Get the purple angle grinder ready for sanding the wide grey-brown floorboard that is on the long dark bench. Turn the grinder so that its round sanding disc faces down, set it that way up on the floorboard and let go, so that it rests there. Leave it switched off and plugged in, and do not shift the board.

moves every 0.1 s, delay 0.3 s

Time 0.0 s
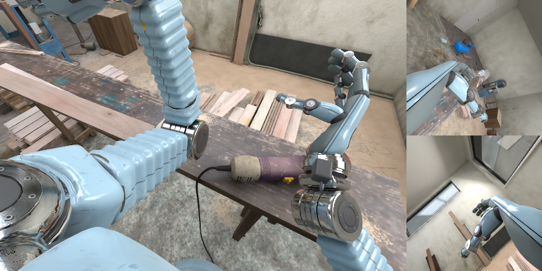C550 R556551323449494586580460545108t516523626i525655627m507655627r489656622l472656603e586607214 L438514355482491598594469514108t516477626i525345627m507345627r489344622l472344603e492582311

hold
R500497499 L499497499e507496497
R499489499e504487501 L499490498e516487490
R499481498501500500500e506476500 L500482497501500500500e520478485
R499476498e505472500 L499476498e520471485
R500474499e505472502 L499474499e517469488
R500476500e503474501 L500477500e511472490
R500479500e501476499 L501479500e508475490
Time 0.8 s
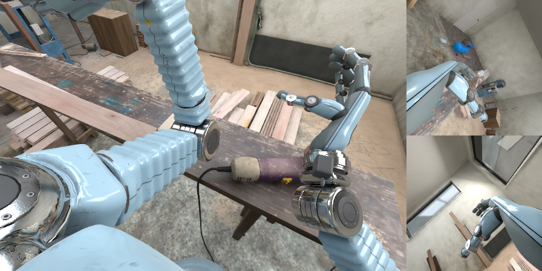C550 R557550324449493586580460545108t516523626i525655627m507655627r489656622l472656603e588607217 L439513356483490598594469513108t516477626i525345627m507345627r489344622l472344603e499581309

R500481500e501477498 L500481500e506477490
R500482501e501477498 L501482501e506478490
R500483501e500478497 L501483501e506479489
R500488500e498480494 L501488501e505482487
R501496500499500500500e498487494 L500495500499500500500e504490489
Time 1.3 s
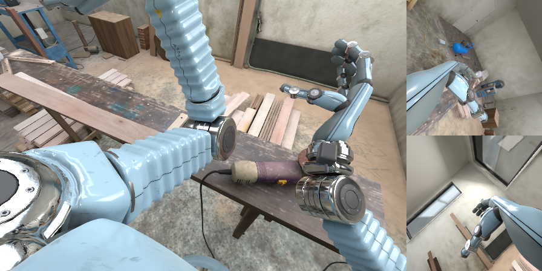C550 R559549328449493586580460545108t516523626i525655627m507655627r489656622l472656603e592604220 L441512360482490598594469514108t516477626i525345627m507345627r489344622l472344603e507577307

L500500500e503497495
hold
hold
hold
R504505503499498494500 L499503503502501501500
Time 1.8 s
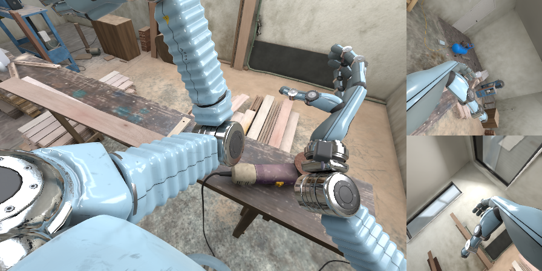C550 R560552331449494586580460545108t516523626i525655627m507655627r489656622l472656603e592602220 L442515363483491598594469514108t516477626i525345627m507345627r489344622l472344603e511577304

R510512507497495489500 L498509507505502502500e486519498
R514517509496493486500 L497514509506502503500e476528497
R514518509496492484500 L496515510506503503500e471530496
R514518509497492484500 L495517511507504503500e467532493
R515518510497492484500 L496519513508504504500e465534489
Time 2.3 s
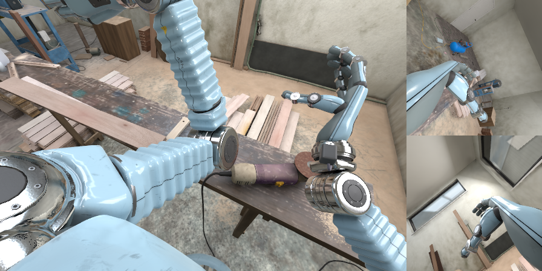C550 R562555332445500584575455549108t516523626i525655627m507655627r489656622l472656603e597599218 L442517364484487598595470511108t516477626i525345627m507345627r489344622l472344603e508581303

R514519510496492484500 L496521514508504505500e469532484
R514518510496492484500 L496521514509505505500
R513518510496493484500 L497521512509506504500
R513518510496493484500 L498521510508507504500
R512518509495493483500e481520508 L499520508507507504500
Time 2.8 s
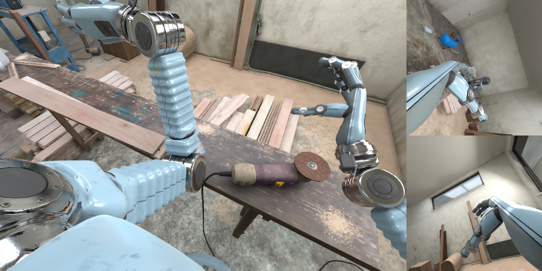C550 R570568338436527572546438564108t516523626i525655627m507655627r489656622l472656603e606591212 L440527372493471595597477500108t516477626i525345627m507345627r489344622l472344603e491598298

R511520508494495483500e498501509 L500518506506507504500
R507514507493496484500e515482507 L502516503505508505500
R503512506492498484500e528467505 L503515501505509504500
R501510505491500483500e534456504 L504513499505510504500
R499509503491501483500e523468505 L505512498504510504500
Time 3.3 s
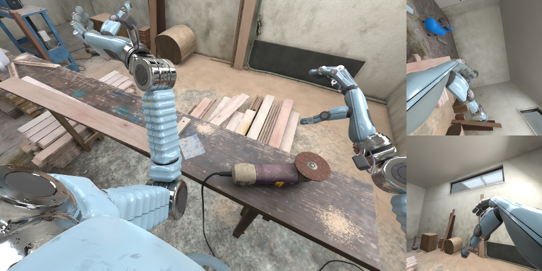C550 R577578342439551561519434573108t516523626i525655627m507655627r489656622l472656603e600597215 L441537377507458591598485485108t516477626i525345627m507345627r489344622l472344603e479610286

R498507503491501484500 L505512497503509504500
R497507504491501484500 L505512497503509504500
R498507504491502484500 L505510497503510504500
R498507504491502484500 L505509497503509504500
R497508504491502484500 L505509497503508503500
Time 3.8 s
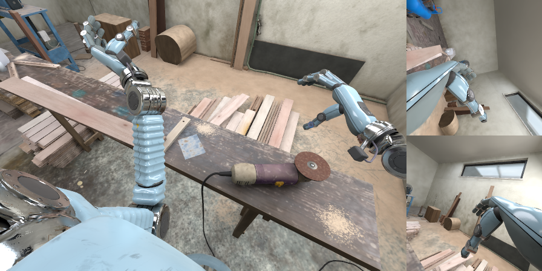C550 R578585345461578548498447585108t516523626i525655627m507655627r489656622l472656603e611582218 L444545376528452583594496465108t516477626i525345627m507345627r489344622l472344603e469617273

R496508504491501483500 L505509497502508503500
R496509502491501483500 L504508497502507503500
R494509500492502484500 L503507497502506503500
R491511496493503484500 L504507498502506503500
R486513490494504483500 L503506498502506502500
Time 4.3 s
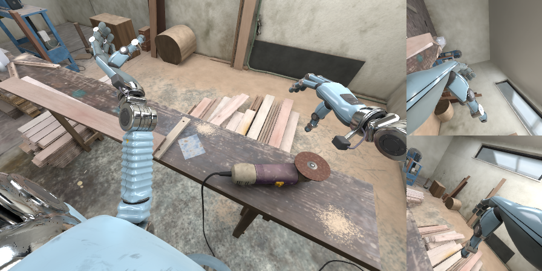C550 R578591346489594533486465593108t516523626i525655627m507655627r489656622l472656603e611581226 L448550374545450574587504450108t516477626i525345627m507345627r489344622l472344603e460619263

R481515482496505482500 L502505498501505502500
R476517474498507483500 L502504498501504501500
R473518469499508483500
R471519467500507483500
R471519467500507483500
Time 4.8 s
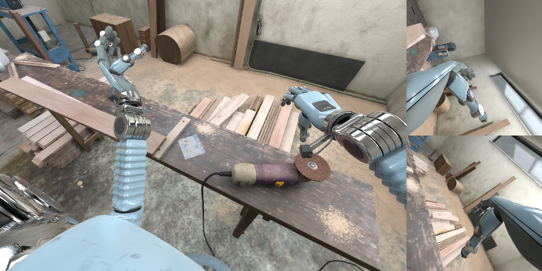C550 R572598340522595522486481597108t516523626i525655627m507655627r489656622l472656603e608582232 L451553372554450567581509442108t516477626i525345627m507345627r489344622l472344603e456620258

R472519468500507484500 L500499500500500501500
R475518471500506486500 Le496499500
R477516474500506487500
R480514477499505488500e478514506
R483512481499504490500e482510506
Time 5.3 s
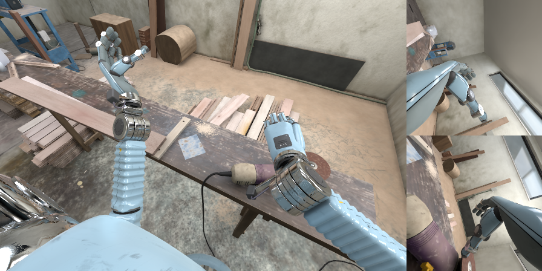C550 R558608322553583518495482598108t516523626i525655627m507655627r489656622l472656603e596596233 L451553372556450566580510441108t516477626i525345627m507345627r489344622l472344603e456620257

R490508490
L500500499
R500501499499500500500
hold
R500502500t500505500i500495500m500495500r500495500l500497502
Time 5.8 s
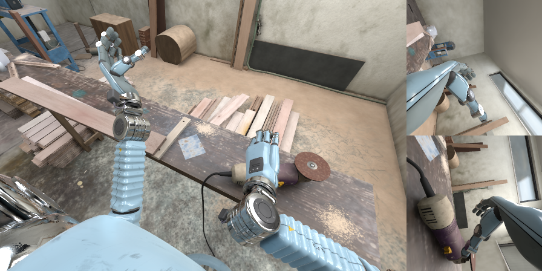C550 R551613313567573514499482598108t516523626i525655627m507655627r489656622l472656603e586603235 L451554372556450566580510441108t516477626i525345627m507345627r489344622l472344603e455620257

R502512499
R504523497500501500500t500505500i500495500m500495500r500495500l500497502
R505528497t500504501i500495500m500495500r500495500l500493501
R507528498t500504502i500495500m500495500r500495500
R509526499t500504500i500495500m500495500r500495500l500495500e507500489
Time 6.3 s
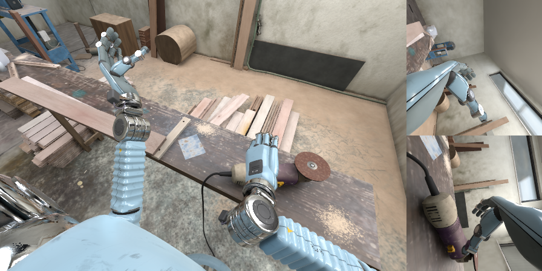C550 R551617312567573513500483599107t516527626i525650627m506651627r489651622l472653605e586603233 L451554372556450566580510441108t516477626i525345627m507345627r489344622l472344603e455620257

R510524500500500500500t500506499i500495500m500495500r500495500l500496500e507498492
R510520502i500495500m500495500r500495500l500495500
R508514501i500495500m500495500r500495500l500496500
R504508500t500504499i500495500m500495500r500495500l500496499
Rt500504500i500495500m500495500r500495500l500496500
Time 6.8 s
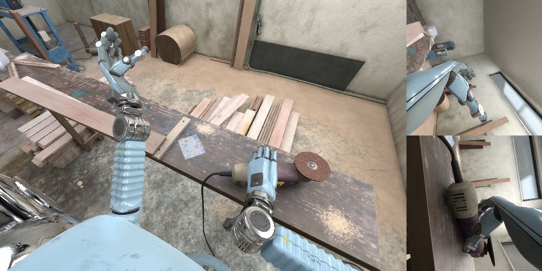C550 R556631312567573512501483598094t516532629i525642627m506643627r489643622l473643607e588604227 L451554372556450566580510441108t516477626i525345627m507345627r489344622l472344603e455620257

Rt500505500i500495500m500495500r500495500l500495500
R500499500t500505500i500495500m500495500r500495500l500495500
Rt500505500i500495500m500495500r500495500l500495500
Rt499505500i500495500m500495500r500495500l500496500
Rt499505500i500495500m500495500r500495500l500495500
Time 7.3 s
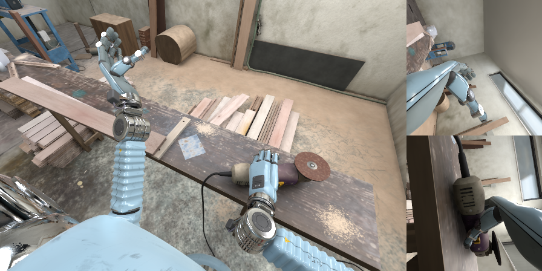C550 R557634312567573512501483598077t517541627i525634627m506635627r489635622l473636606e589604225 L451554372556450566580510441108t516477626i525345627m507345627r489344622l472344603e455620257

Rt500499500i500495500m500495500r500495500l500495500
Ri500495500m501500500r500500501l500495500
Rt500507500m500498500r500499500l500498500
Rt500517501i500492500m500496500r500498500
Rt500525500i499486500m500492500r500496500
Rt501523499m500491499r500495500
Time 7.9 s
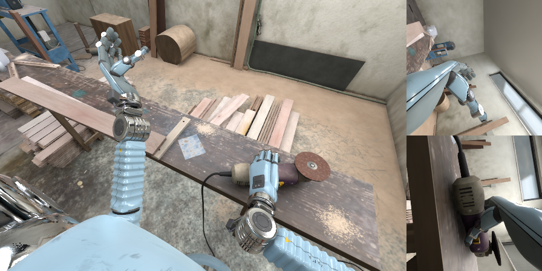C550 R557634312567573513500483598067t516545628i525627627m507630627r489630623l473626606e589604225 L451554372556450566580510441108t516477626i525345627m507345627r489344622l472344603e455620257

Rt500521498i499483499m500490499
Rt500519498m500489499
hold
hold
R497488503500500502500
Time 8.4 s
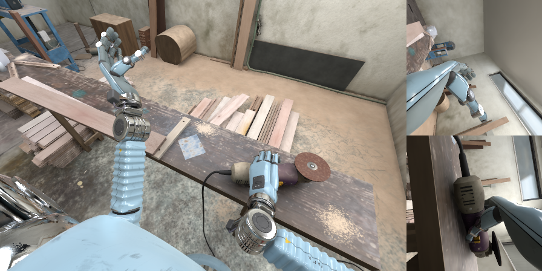C550 R557634312567573513500482598059t517553629i525627627m507630627r488630622l473626606e589604225 L451554372556450566580510441108t516477626i525345627m507345627r489344622l472344603e455620257

R494475505500500506500
R489459509501499509500
R484452510502499512500i498483499m499490499r500496500e498494520
R480450512503499515500e495495523
R478456513502499517500e491498522
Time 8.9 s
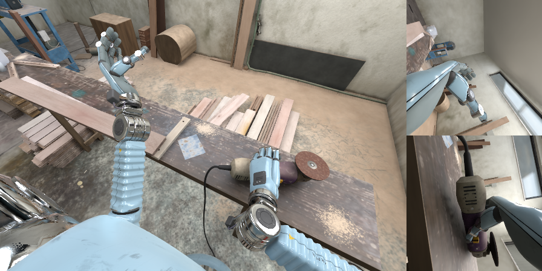C550 R556629313562577512501483599059t517553629i526627628m507630628r489628622l473626606e589604225 L451554372556450567580510441108t516477626i525345627m507345627r489344622l472344603e455620257

R478463514502498518500e490499519 L500500499
R479468514502498518500e490500517
R479470514503499518500e488501516 L502502499501502500500
R479470513503499518500e487501515 L503504498501504501500
R479470513502498518500e487500514 L504507497502506502500
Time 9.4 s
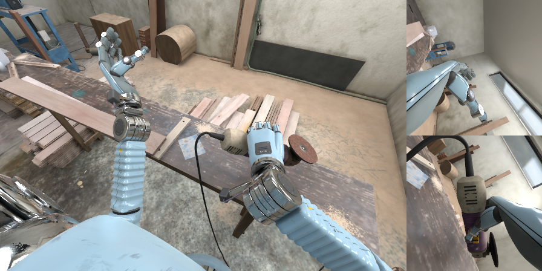C550 R544609321535592516504482598059t517553629i525628628m507630628r488628622l473626606e585602236 L451554372556450567580510441108t516477626i525345627m507345627r489344622l472344603e455620257

R480471513502498518500e487499514 L505509496503508503500
R480473513503499518500e487500513 L507511495502509503500
R480473514503499518500e486500513 L508513495502510503500
R480473513502498518500e489497514 L510515493503511503500e502501490
R480473513502498517500e498491515 L513516491503512502500e499501489
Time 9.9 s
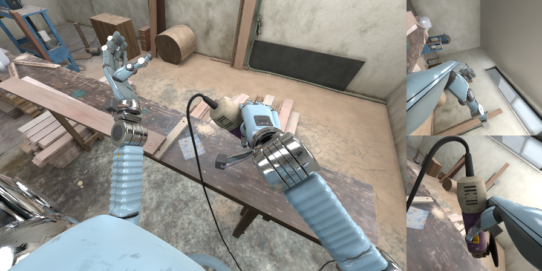C550 R531596329500598519507481598059t517553629i525628628m507630628r488628622l473626606e578602244 L454558371564450558573515433108t516477626i525345627m507345627r489344622l472344603e456620254

R480474513502499517500e506487515 L514518489503512501500e494500488
R480475513503499518500e504488513 L516520488502512501500e490499487
R481476513502498518500e503490511 L517520487502512500500e488499488
R481476513502498518500e505488512 L517520487502512500500e486498489
R481476513502499518500e504489511 L516520487501511500500e485498490
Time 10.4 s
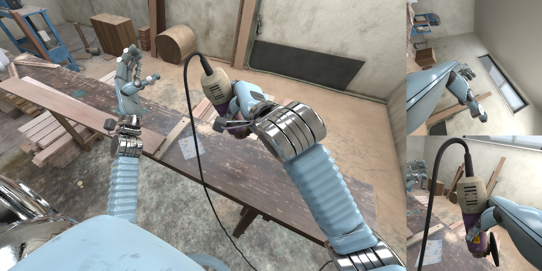C550 R518583337465591522511481598059t516553629i525628628m506630628r488628622l473626606e574599252 L461567366577450540556521420108t516477626i525345627m507345627r489344622l472344603e455620248

R480477513502499518500e501491510 L515518488500510500500e486498492
R480477513502499518500e502490510 L514516489501509499500e486498494
R482478512502499517500e504488510 L514515490501508499500e486497496
R484480511502499515500e503489509 L512513491500507500500e486497498
R485482510502499514500e501491508 L511512491500507500500e487497499
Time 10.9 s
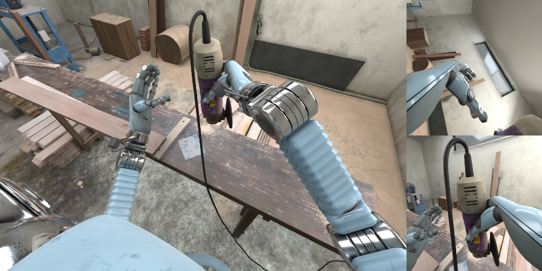C550 R505572346435573522514483597059t515554629i525627628m506630628r488628622l473626606e575593258 L471578359583449523538522410108t516477626i525345627m507345627r489344622l472344603e448619242

R487484508502499512500t503519499m500490498r501495501e501492507 L509510492501506500500e489498500
R490486506502499509500e501493506 L507508494501505500500e491498501
R495490503501500505500e501495504 L504504496e494499501
R499494500501500502500e502497502 L502501498500501500500
Re502499500
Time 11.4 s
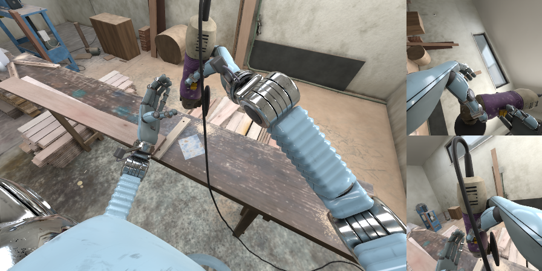C550 R496564352418553522516485597058t515554629i524627628m506630628r488629622l473626606e575588262 L476585354584447513528522407108t516477626i525345627m507345627r489344622l472344603e442618240

R502496498
hold
hold
R501495498 L500499498
R501495497500500499500 L500498498
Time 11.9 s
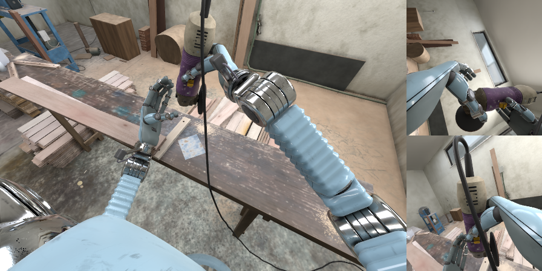C550 R494562353416549522517485597057t515555629i524627628m506630628r488628622l473626606e575587263 L477586353584447510526523406108t516477626i525345627m507345627r489344622l472344603e440617241

L500498498
hold
hold
L508493499500498502500t500496500i500505500m500505500r500505500l500503502
R501495498 L516486499499497503500t500495500
L520483499499497503500t500495500i500505500m500505500r500505500l500503502
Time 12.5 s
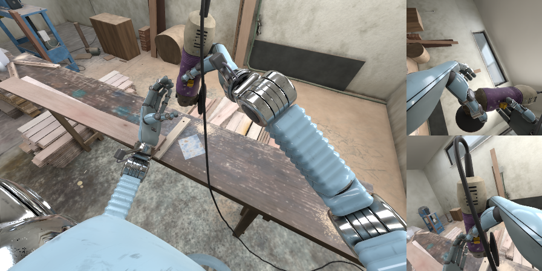C550 R494562352416549522517485597057t515555629i524627628m506630628r488628622l473626606e575587263 L477586353584447510526523406108t516477626i525345627m507345627r489344622l472344603e440617240

L520484500499498502500t500496501i500505500m500505500r500505500l500506501
Rt504517498 L519486501500499502500t500496502i500505500m500505500r500505500l500506501
L518489501500499501500t500496500i500505500m500505500r500505500l500505500
L515491501t500494499i500505500m500505500r500505500l500504499
L511492500t500495499i500505500m500505500r500505500l500504500
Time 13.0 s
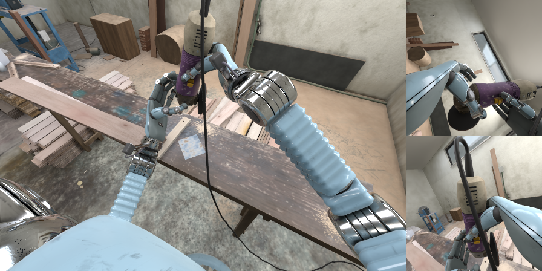C550 R494562352416549522517485597057t515555629i524627628m506630628r488628622l473626606e575587263 L485580354586451515529522407104t516471627i525352627m506351627r489351622l472350606e444618240

L506495500i500505500m500505500r500505500l500505500
Li500505500m500505500r500505500l500505500
Lt500496499i500505500m500505500r500505500l500504500
Li500505500m500505500r500505500l500504500
Lt500495500i500505500m500505500r500505500l500504500
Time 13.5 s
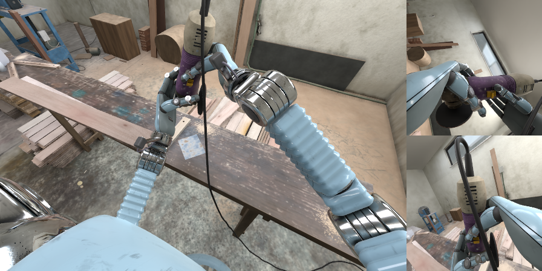C550 R494562352416549522517485597058t516554629i524627628m506630628r488628622l473626606e575587263 L492575355586451516529522407090t516466628i525360627m506359627r489359622l472359607e448619242

Lt500495500i500505500m500505500r500505500l500504500
Lt500495500i500505500m500505500r500505500l500504500
Lt500501500i500501500m500505500r500505500l500504500
Lm500501500r500505500l500504499
Lt500493501i500505501m500502500
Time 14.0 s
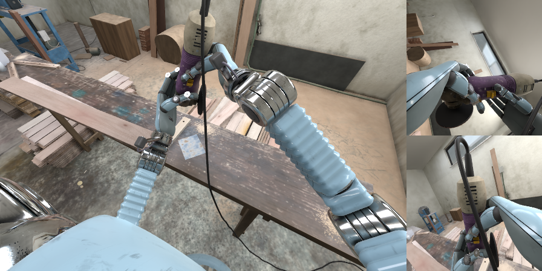C550 R494562352416549522517485597058t516554629i524627628m506630628r488628622l473626606e575587263 L493575355586451515529522407075t516459627i525368627m506367627r489367622l473366607e448619242

Lt500483501i499511501m500504500l500501500
L500499498t500475501i499516500m500507500r500504500
Li499516500m500508500r500505500
Lt500479499i499518499m500510499l500501500
Lt500481499i499519499r500506500
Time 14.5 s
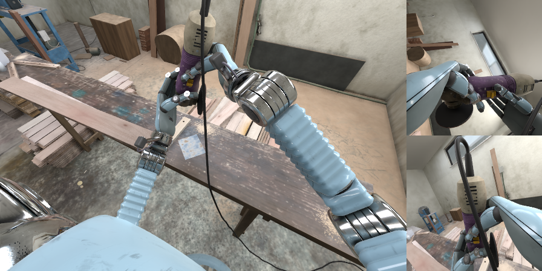C550 R494562352416549522517485597058t517554629i524627628m506630628r488628622l473626606e575587263 L493575355586451515529522407070t516456628i525369628m506370627r489372622l473371606e448619242

R500499498500500500500t501511499i500490500m500494499r500498500
Rt500502500i500498500m500499500r500499500
Rt500498500i500502500m500502500r500502500l500502500
Rt501497500i500504500m500504500r500504500l500504500
Rt501492500i500509500m500508500r500510500l500512500
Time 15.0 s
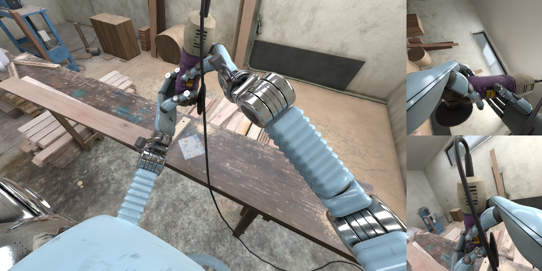C550 R494562352416549523517484597059t516554629i525628628m506630628r488628622l473626606e575588263 L492576355586452516529522407066t516452629i525369628m506370627r489372622l473372606e448619242

Rt501481500i500523499m500519499r501520500l500523500
R501501499t500472495i500524498m500517499r501516499l499525496
Rt500481496i500520496r501511499l500511498 Lt504481499l500502500
Rt499492497i500510497r500505500l501499502
Rl501498502
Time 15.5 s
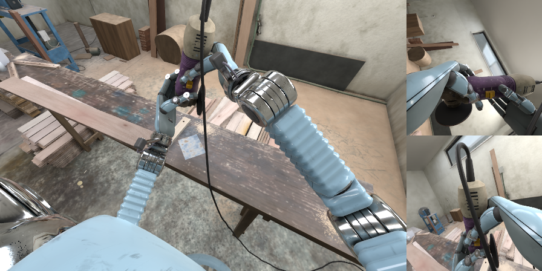C550 R494561352415549522517484597090t517539630i524646628m506645628r488645623l472648607e575588263 L492577355586452516529522407066t513452629i524369627m506370627r488372622l473372606e448619242

Rt500501501i501500500r500501500l500501500 L501495499500500500500
Ri501497501 Lt505480500l499499500
R505497497i501495502
R517491494i500495502
R530488489t500501500i500495502e527492491 L498497499500500501500
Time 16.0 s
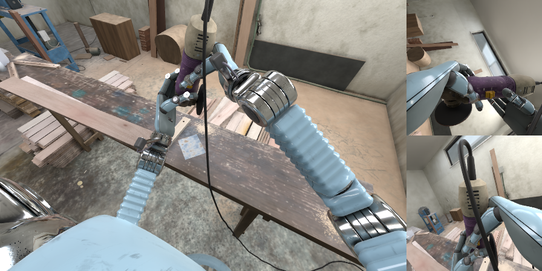C550 R494562352416549522517485597108t516526628i525660625m506651627r488652622l473653605e575587263 L492576355586452515529523407067t514453628i524369627m506370627r488372622l473373606e447619242

R540490484t500501500i499496501e536492483 L490500500500501505500
R544494481 L481503502501503509500
R543503480i500498500 L472505504501503512500t505480500l500501501
R540510480 L466507504501503514500
R535512481 L463509504501504516500e452478508
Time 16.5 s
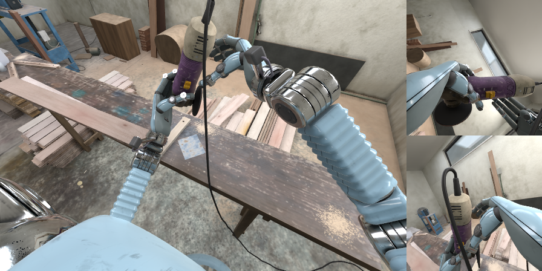C550 R509557347416549523517485597108t516527627i525653627m506651627r488652622l473653606e585585259 L489577355589457514526525407067t515453628i524369628m506370627r488372622l472372606e443618243

R530512483 L462509505501504516500e455475509
R525511485 L461509506501504516500e458472510
R519508488 L461508506502504517500
R509504493 L462509505502504517500
L462509505501504516500
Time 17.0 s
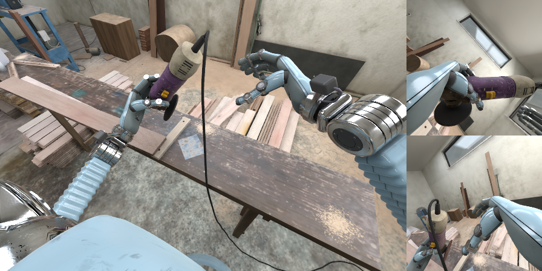C550 R529563338416549523517484597108t516527627i525651627m506651627r488652622l473653606e601586240 L470585358599487506510534406066t515453629i524370628m506370627r488372622l472373607e417607248

L462509506501504516500
L462509505501504516500
L462510505501503516500
L463510505501503516500e488480516
L463510506501504516500e491481519
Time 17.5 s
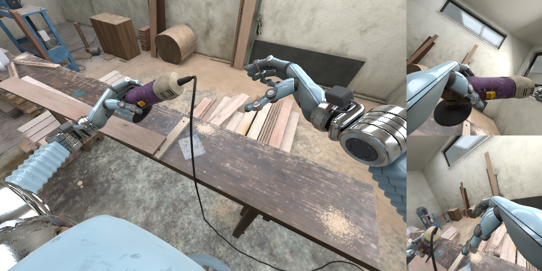C550 R532565336416549522517485597108t516527627i525651627m506651627r488652622l473653606e604586234 L451593361598518498491537408066t515453629i524370628m506371627r488373622l472373607e399591255

L464509506501504516500e493481521
R501499499 L466508505501504515500
L468508504501503513500
L471507504501503512500
L475505503501502510500
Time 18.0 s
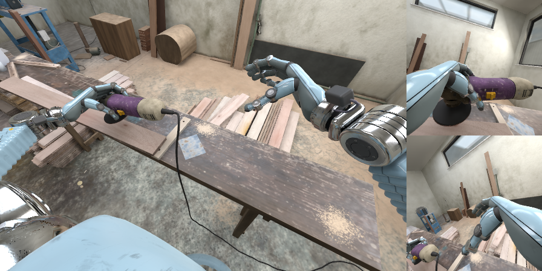C550 R532565336416549522517485597108t516527627i525651627m506651627r488652622l473653606e604586234 L428603364584554491469533411066t516453629i524370628m506371627r488373622l472372606e393579265

L480504503500502508500
L485502502500502506500
L492498500
L498495499
hold
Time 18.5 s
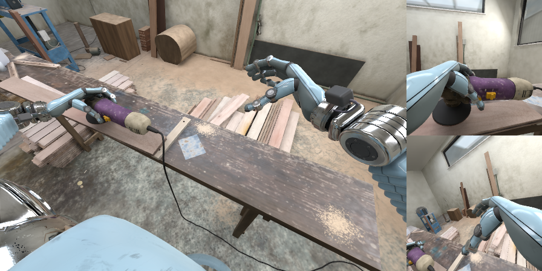C550 R532565336416549522517485597108t516527627i525651627m506651627r488652622l473653606e604586235 L413610367568572489457527414067t517454629i524370628m506371627r489373622l472372606e392572275

hold
hold
hold
R502500498
hold
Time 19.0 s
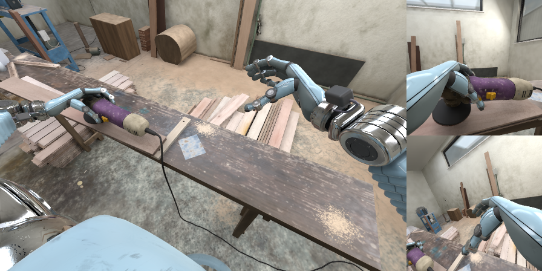C550 R532565336416549522517485597108t516527627i525651627m506651627r488652622l473653606e604586234 L412611367567574489456526414066t517454629i524370628m506371627r489373622l472372606e392571276

hold
hold
hold
hold
hold
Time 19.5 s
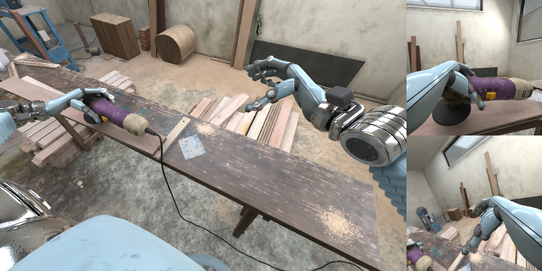C550 R533565336416549522517485597108t516527627i525651627m506651627r488652622l473653606e604586234 L412611367567574489456526414066t517454629i524370628m506371627r489373622l472372606e392571276

hold
Lt501479499i500517499m500508500r500506501l499502501
hold
L501500500499500498500
L502508502499501499500
L502514503499502499500
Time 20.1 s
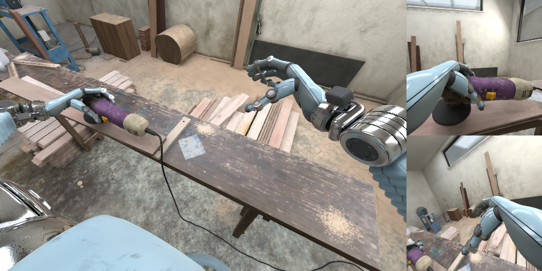C550 R533565336416549522517485597108t516527627i525651627m506651627r488652622l473653606e604586234 L412611367567574489456526414067t517454629i524370628m506371627r489374622l472372606e392571276

L501513502499502499500
L500509501
L500506499
L501502499
L501502498
